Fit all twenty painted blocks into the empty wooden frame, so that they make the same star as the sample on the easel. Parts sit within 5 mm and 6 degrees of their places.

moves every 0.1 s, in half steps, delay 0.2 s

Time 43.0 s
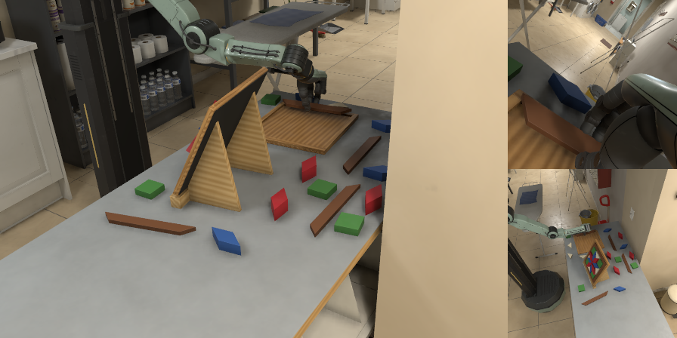C529 R542678678507599514549484586024t519531649i531574650m509575649r486552568e453617683

R500500500
R499502502497504500500
R496502505494510500500
R493506505496508499500
R496512502498504499500
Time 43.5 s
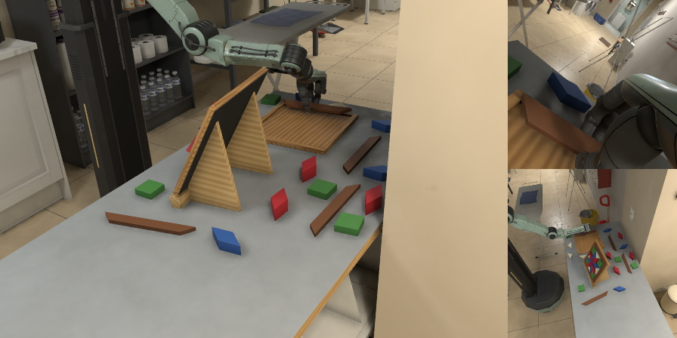C529 R542678678509599513551485585024t519531649i531574650m509575649r486552568e452618684

R500516500
R501514498
R502508501
hold
hold
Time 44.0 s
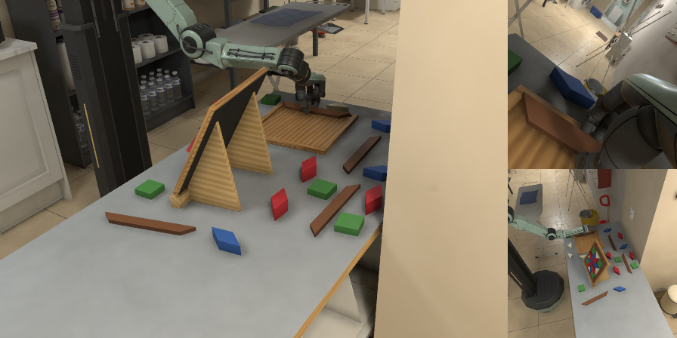C529 R542681678509599511553485583024t519531649i531574650m509575649r486552568e450621686

R502502501
hold
hold
R499502502497500497500
R499500502497502495500
hold
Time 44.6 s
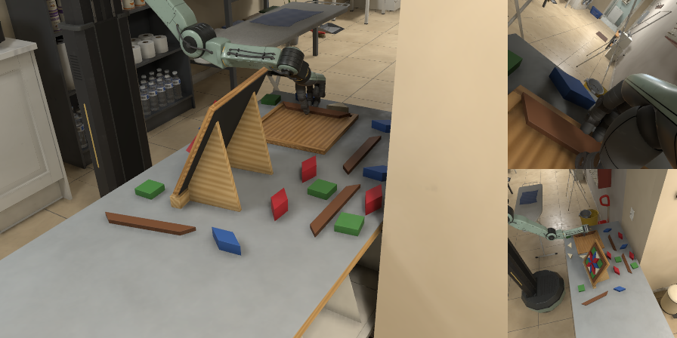C529 R542681678510599511553486583024t519531649i531573650m509575649r486552568e450621686

hold
R500502500
hold
Rt503513497i499494498m499495498
Rt501505499i500498499m500498499
Rt500499500i500501500m500501500
hold
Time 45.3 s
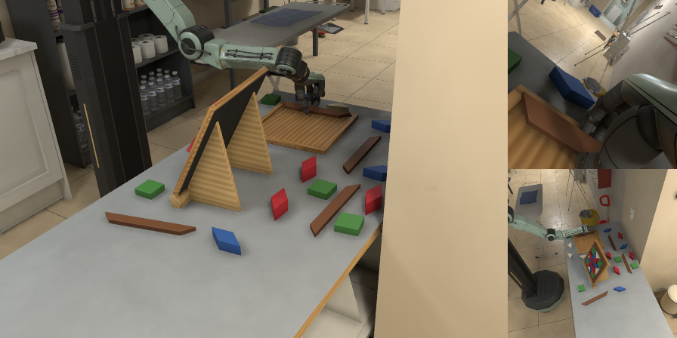C529 R542681679512599510554485583024t519531649i531573650m509575649r486552568e448622687

Ri500501500m500501500
Rt500500499i500502500m500501500
Rt500498500i500504500m500503500
Rt500495499i500511500m500508500r500499503
Rt500495500i500513500r500499506
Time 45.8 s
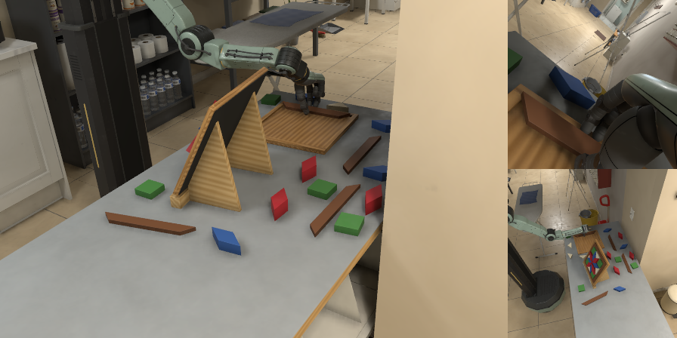C529 R542681679512599510554485583028t519528649i531574650m509576650r486552568e448622687

Rt501498500i499510500r500499506
Ri499502500r500499507
Rr501499505
Ri500497500r501498505
hold
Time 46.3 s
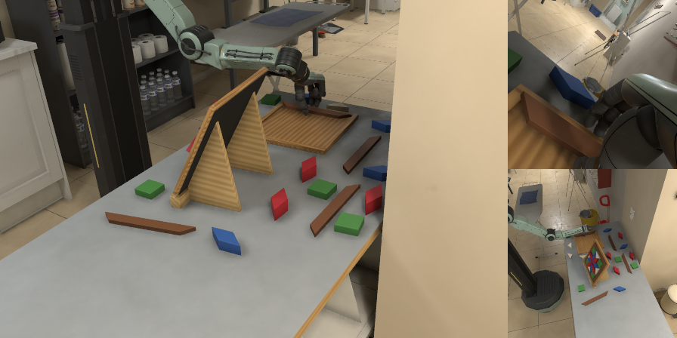C529 R542681679512599510554485583042t519525649i531587650m509584650r486550574e448622687

Rt501501500r500499502
R498496499
R494478498
R483458496499500502500t500501500
R449460483495500506500t500502500
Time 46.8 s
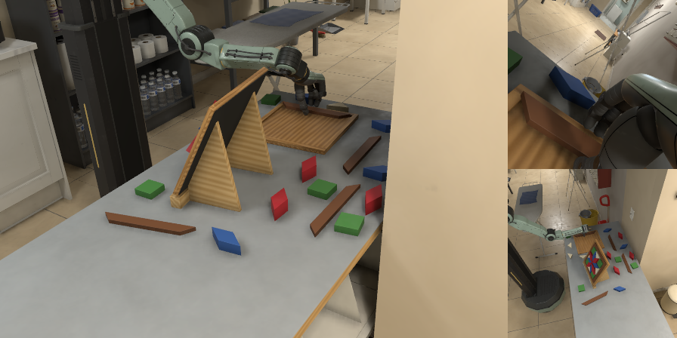C529 R542681679512599510554486583040t520525649i531584649m509584650r487548579e448623687

R415476470492500512500
R401492465491500513500
R401504465491500513500
R420516474494500510500
R445522482495498509500
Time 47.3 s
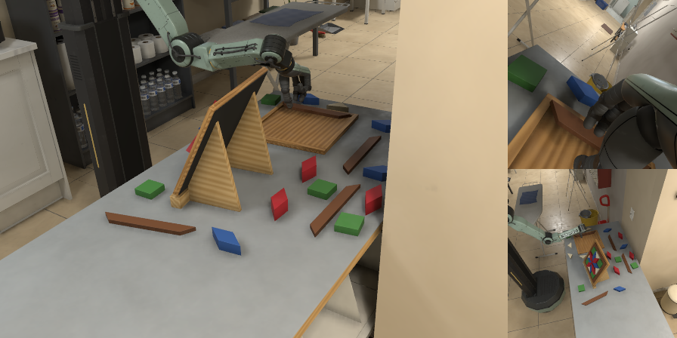C529 R525673673506600504555493583038t520527649i531584649m509584650r487548580e438630688

R472516489
hold
R498502499
hold
hold
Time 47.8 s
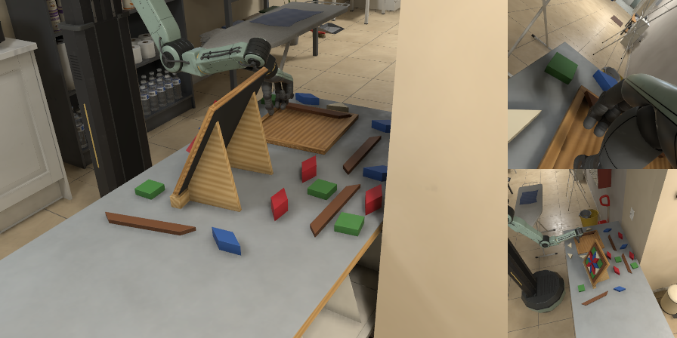C529 R512676668500600500554499584038t520528649i531584649m509584650r487548580e431634690

hold
Rt505502501i501505501m500501501
Rt534519497i502522501m500516504r500499508
Rt557542482i503554491m500549502r498510540
Rt556564462i503576471m498572490r494559563
Rt525572448i502561468m497574475r491612538
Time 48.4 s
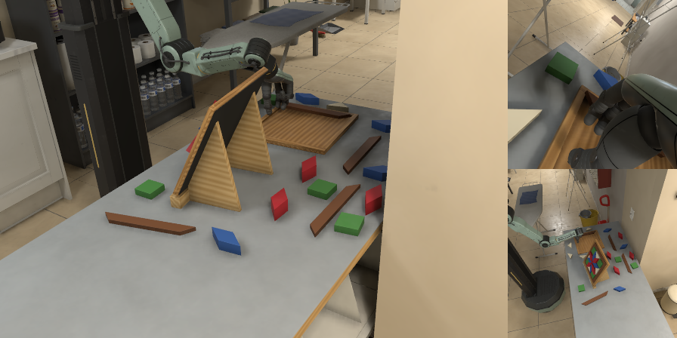C529 R512676668500600500554500584040t540536649i532598651m509594653r487547585e431634690

Rt495559454i500529479m497546477r493614496
Rt484535473i500507493r497571472
Rt494511490i500500501m500502498
Rt497495508i501493507m500469517r500494505
Rt491486517i502478517m500405513r503435527
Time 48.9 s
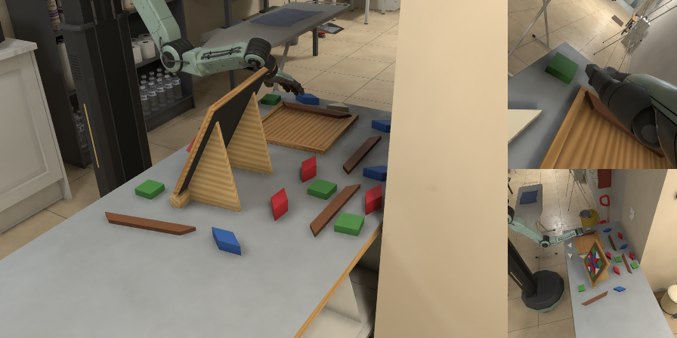C529 R512676668500600500554500584030t574622589i534667621m506676630r478671620e431634690

Rt480479521i503477517m501378466r507383499
Rt471479517i502474516m501409434r508390449
Rt477485510m501464439r512438431
Rt487495499i500489505r504487452
Rt496497499m500500492r499500482
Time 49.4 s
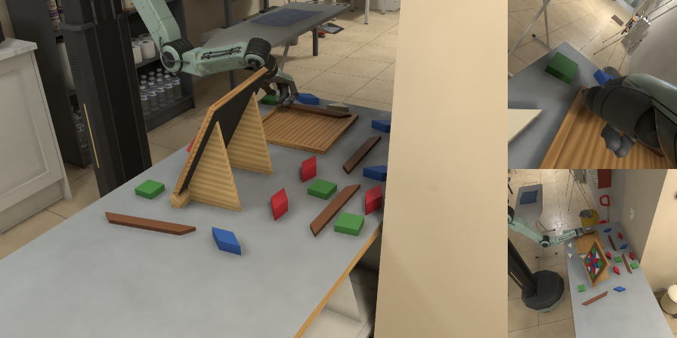C529 R512676668500600500554500584000t549599613i537639642m507548596r488548603e431634690

Rt499497500m500501494r499501493
R500506500t500496502
R500516500
R500524500t500499500
R500526500
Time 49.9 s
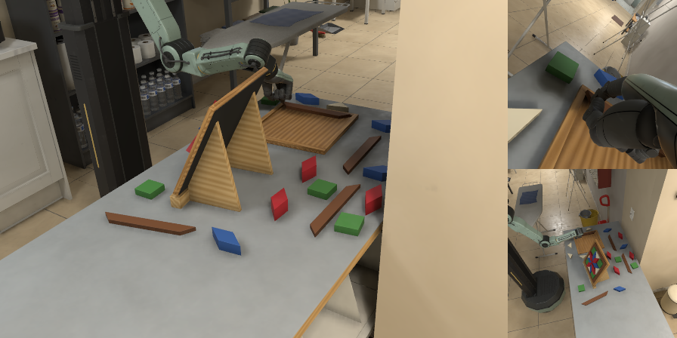C529 R512678668500600500554500584000t542593613i537632645m507548578r486545571e431634690

R500522500
R500516500
R502510501
R504504501
R506500502
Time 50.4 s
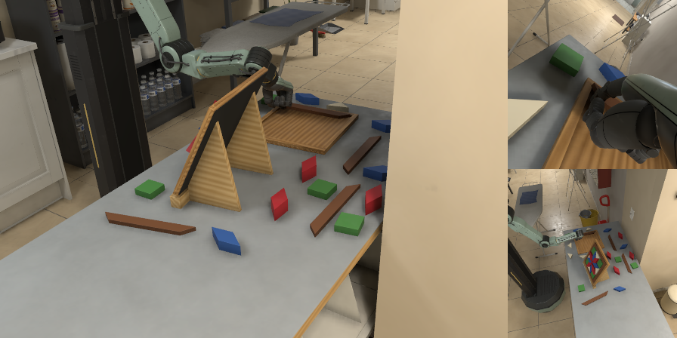C529 R512683668500600500554500584000t541593613i537632645m507548577r486545571e431634690

R506500502
R504500501
R503498500
R500498500
R497494500i499501500
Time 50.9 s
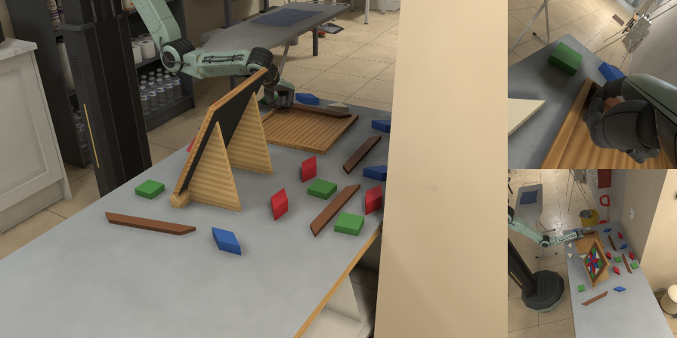C529 R513684669500600500554500584000t541593613i538631645m507548577r486545571e432634690

R496476499
R496448499
R498446499
R500472500
hold
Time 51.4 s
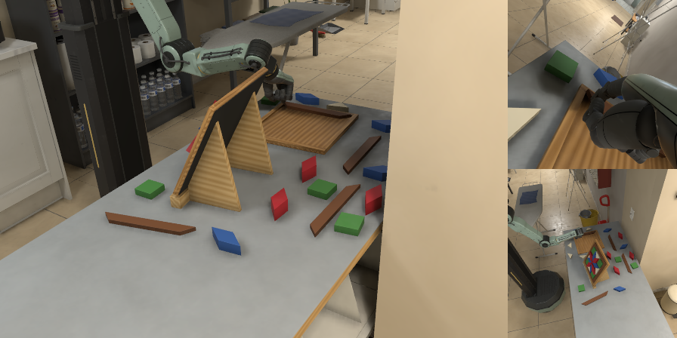C529 R512676668500600500554500584000t541593613i537632645m507548577r486545571e431634690

hold
hold
Rt500498503i500499500m500500501
Rt498482518i498498501m500498514
Rt492448536i496496503m500512547r500501503
Rt486417534i495495504m500550567r501502505
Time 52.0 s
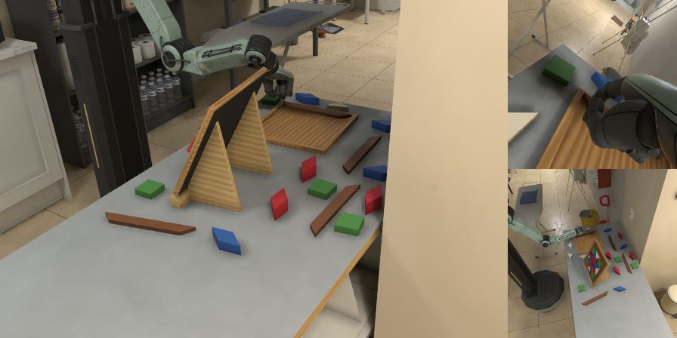C529 R512674668500600500554500584000t541593613i537632645m507548577r486545571e432633689

Rt484419518i496494503m502576555r501501506
Rt484440500i498496502m502566526r500502505
Rt490469495r500502504
Rm500512500
Rm500504500
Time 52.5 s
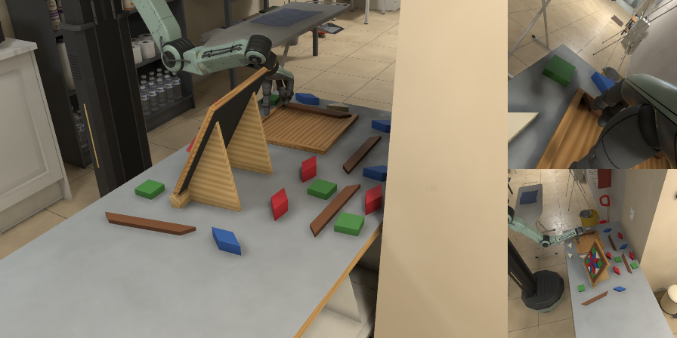C529 R512674668500600500554500584100t525500651i531624650m508614650r487547577e432633689

hold
R487500494500504500500t500504501i500494501m500496499
R463498482500508500500t500507502i500491501m500493500
R439494467500518500500t500510501i500488501m500490500
R418492451500532500500t500511500i500489500m500489500
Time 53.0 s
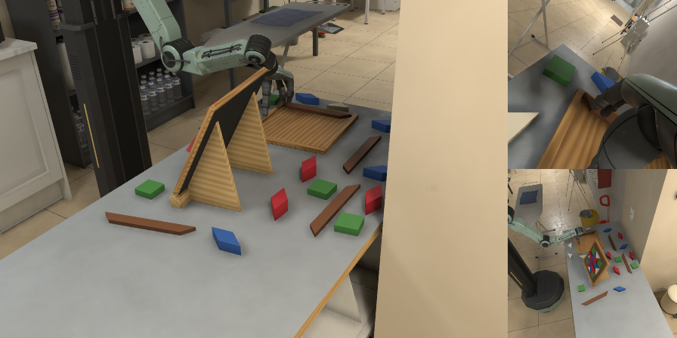C529 R511674668500600500555500583115t520488648i531624650m508625650r487549579e431634689

R403494441500544500500t500510500i500490500m500489500
R397494436500554500500t500509500i500490500m500489500
R395496435499560502500t500509500i500490500m500489500
R394496433499562502500t500511500i500490500m500489500
R393496435500564503500t500510500i500490500m500489500
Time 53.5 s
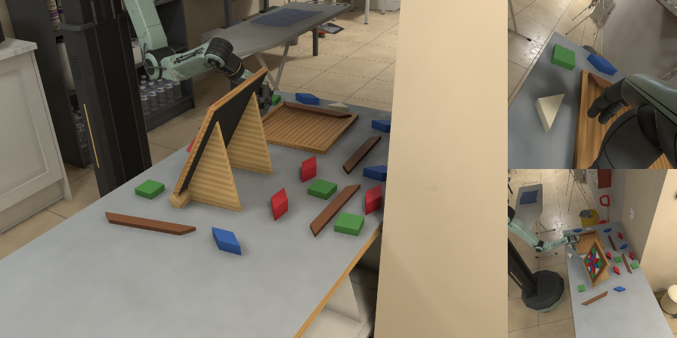C529 R488672654501600500580499560085t520503649i531606650m508608650r487549580e413641693

R394498433500564503500t500510500i500489500m500489500
R397498430499564502500t500509500i500495500m500494500
R399498424499564502500t500509500i500495500m500495500
R405500417499562504500t500499500m500498500
R415502409499558504500t500503499i499494499m500494499r500500499
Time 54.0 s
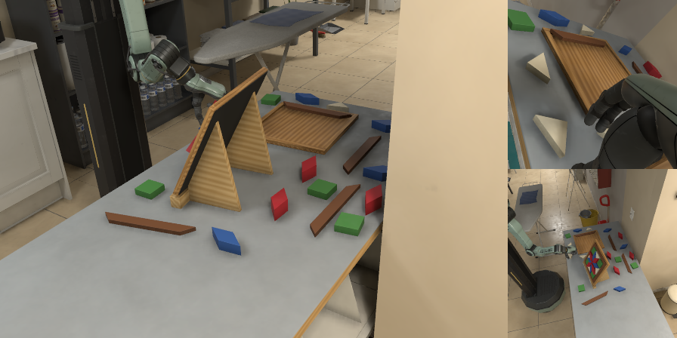C529 R459671636501600501600499503054t520518649i531590650m508592650r487549580e397646703

R425502400499556502500t500501500i500499500m500498500r499500500
R435502392499554502500t500502500i500499500m500499500
R443502385497552503500t500508499i500498499m500497499r500500499
R450504383497550503500t500502500i500501500m500501500r500500501
R457504381497548503500m500501500
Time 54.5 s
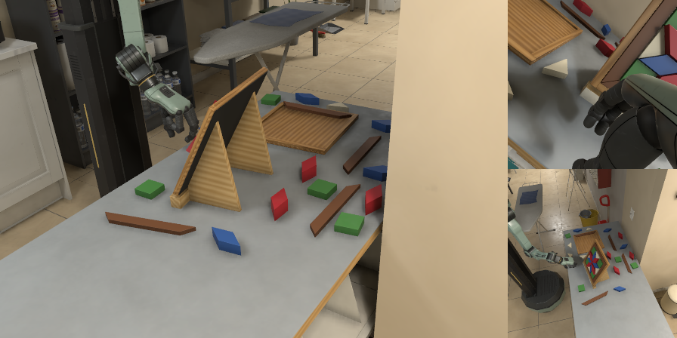C529 R436671611501600501587500450046t520522649i531587650m508588650r486549579e393645700

R461504380497546503500m500502501r500500501
R462504378496548502500
R465504378497550500500
R468504378497550500500
R469504376496552502500
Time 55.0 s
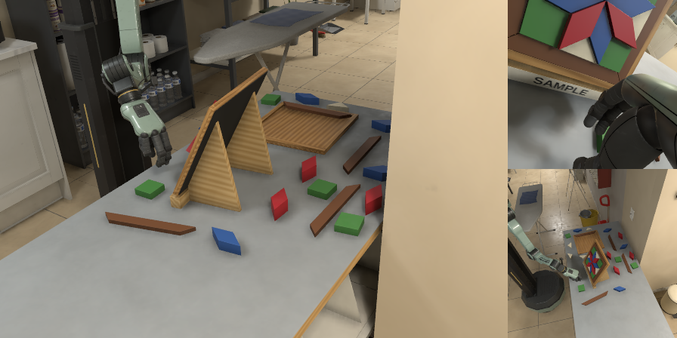C529 R423673578500600501555501417044t520525649i531588650m508588650r486549580e394640682

R472506384496552502500
R476506398496548502500
R478506408496546502500
R482506422496540502500
R488506434496536502500
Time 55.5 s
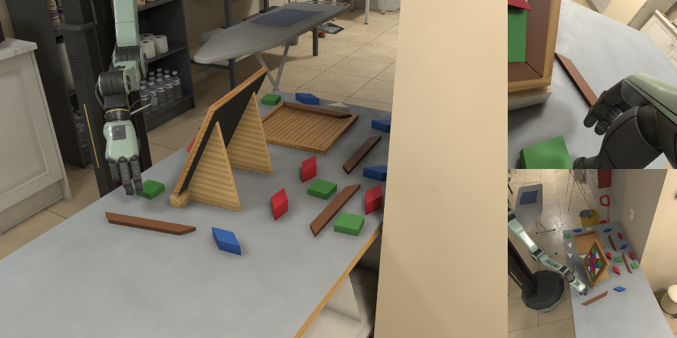C529 R414675547501600502510502401044t520525649i531588650m508588650r486549580e397628660

R490508441497534503500
R490510447497532503500
R494512458496526502500
R498512472497518500500
R499508486499510502500
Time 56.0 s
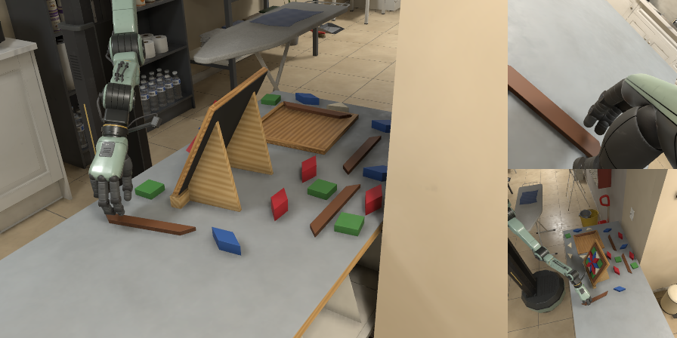C529 R410678529500600501475501403044t520525649i531588650m508588650r486549580e401613644

hold
R503498500
hold
hold
R500516500
